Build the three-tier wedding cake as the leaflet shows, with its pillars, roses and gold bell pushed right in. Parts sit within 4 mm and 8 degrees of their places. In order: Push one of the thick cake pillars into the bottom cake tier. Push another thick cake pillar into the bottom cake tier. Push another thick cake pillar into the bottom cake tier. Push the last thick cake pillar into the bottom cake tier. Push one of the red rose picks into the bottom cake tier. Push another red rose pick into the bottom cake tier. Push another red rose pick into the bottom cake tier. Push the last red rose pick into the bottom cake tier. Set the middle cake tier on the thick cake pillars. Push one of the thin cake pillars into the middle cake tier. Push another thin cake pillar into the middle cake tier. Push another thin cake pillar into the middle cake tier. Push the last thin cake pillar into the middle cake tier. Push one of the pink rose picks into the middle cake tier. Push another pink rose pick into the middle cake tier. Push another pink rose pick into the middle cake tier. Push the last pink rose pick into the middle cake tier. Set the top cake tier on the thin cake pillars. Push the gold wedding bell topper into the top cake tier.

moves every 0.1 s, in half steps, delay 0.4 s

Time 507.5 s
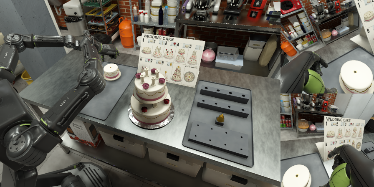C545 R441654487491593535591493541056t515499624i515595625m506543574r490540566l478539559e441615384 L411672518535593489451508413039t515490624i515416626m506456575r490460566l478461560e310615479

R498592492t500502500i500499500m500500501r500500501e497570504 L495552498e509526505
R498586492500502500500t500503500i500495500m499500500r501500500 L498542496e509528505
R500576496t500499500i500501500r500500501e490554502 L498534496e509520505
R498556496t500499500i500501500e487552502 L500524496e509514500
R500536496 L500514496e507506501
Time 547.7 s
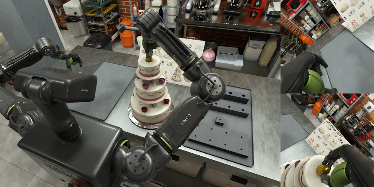C545 R500612422500600499513501599019t516529624i524563625m506563625r490543556l478542551e546604355 L397646453501600500462500408039t515490624i515417625m506456574r490460566l479461560e324619392

Rt500494500r500498506l501498505
Rr500500505l500499503
Rm500501500r500500503l501499505
R503498496r500500502l501499504
R505498496r500500502
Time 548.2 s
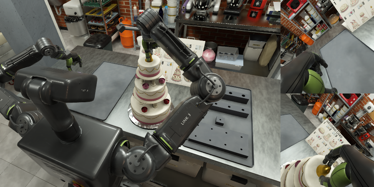C545 R500612422500600499513501599034t515522625i524571626m506571626r490541557l478541552e546604355 L397646453501600500462500408039t515490624i515417625m506456574r490460566l479461560e324619392

Rr500500502l500500502
Rr500500502
Rr500500502l500500501
hold
R501492497r500499501
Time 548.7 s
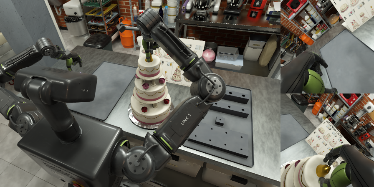C545 R500612422500600499513501599039t515520624i524574626m506574626r490541563l479539558e546604355 L397646453501600500462500408039t515490624i515417625m506456574r490460566l479461560e324619392

R501476497
R502456495
R499440489e481458493
R502440477t500492500i499508500m500508500e488452479
R510460447t500484500i499516500m500516500e512466459
R516486417e534482437
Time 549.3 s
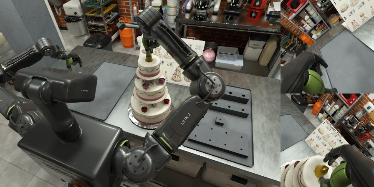C545 R500609422500600499513501599039t515520624i524574626m506574626r490540566l479539560e545603355 L397646453501600500462500408039t515490624i515417625m506456574r490460566l479461560e324619392

R521504399502500499500t500492500e544492426
R521512395e545496419
R519514396e541504423
R516514399e534512433
R516514404e531518439
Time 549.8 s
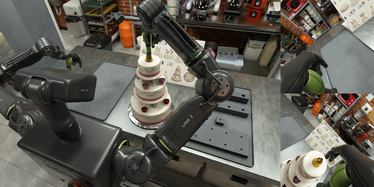C545 R501599412500600499513501599065t515507625i523588626m506587626r490540566l479539560e546594346 L397646453501600500462500408039t515490624i515417625m506456574r490460566l479461560e324619392

R514512414e525512435
R511508435e515504442
R509504458e507502463
R504500480e502500486
hold
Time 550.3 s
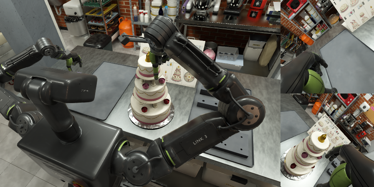C545 R507604383500600500513500599070t515504625i523589626m506589625r490540566l479539560e558596326 L397646453501600500462500408039t515490624i515417625m506456574r490460566l479461560e324619392

hold
hold
hold
hold
R499498494
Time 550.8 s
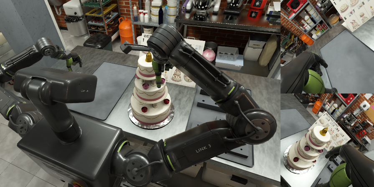C545 R508605375500600499513501599070t515504625i523589626m506589625r490540566l479539560e560597317 L397645453501600500462500408039t515490624i515417625m506456574r490460566l479461560e324619392

hold
hold
hold
hold
hold
hold
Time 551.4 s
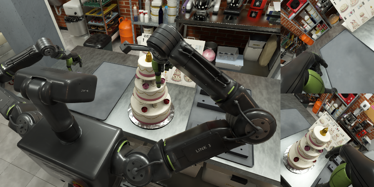C545 R508605375500600499512501599070t515504625i523589626m506589625r490540566l479539560e560597317 L397646453501600500462500408039t515490624i515417625m506456574r490460566l479461560e324619392

hold
hold
hold
hold
hold
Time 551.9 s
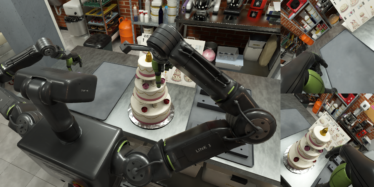C545 R508605375500600499513501599070t515504625i523589626m506589625r490540566l479539560e560597317 L397646453501600500462500408039t515490624i515417625m506456574r490460566l479461560e324619392

hold
hold
hold
hold
hold
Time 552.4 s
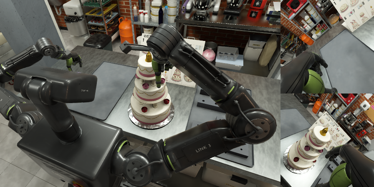C545 R508605375500600499513501599070t515504625i523589626m506589625r490540566l479539560e560597317 L397646453501600500462500408039t515490624i515417625m506456574r490460566l479461560e324619392

done
